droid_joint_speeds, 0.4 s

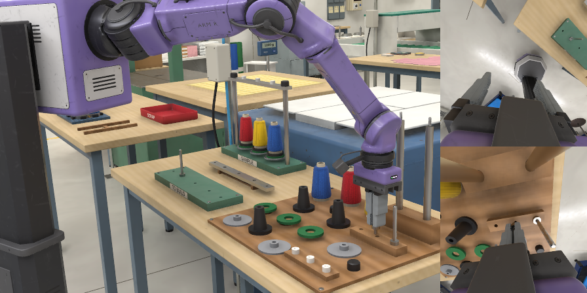R joints 131 74 -10 74 -38 -46 8, 334 -655 56, 0 1 -100, -42 -91 0, 7. L joints 170 87 26 131 -34 -124 86, 361 328 364, 0 0 -100, 0 -100 0, 94. Torso joints 837. Base. Camera -784 -1088 534, 77 58 -25, 59 -81 -6

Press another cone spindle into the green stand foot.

[0.14, -0.55, -0.17, 0.74, -0.13, 0.40, 0.52, 1.00, -0.01, -0.04, 0.01, 0.00, -0.01, 0.05, -0.02, 0.00, 0.000, 0.000, 0.000, 0.000]
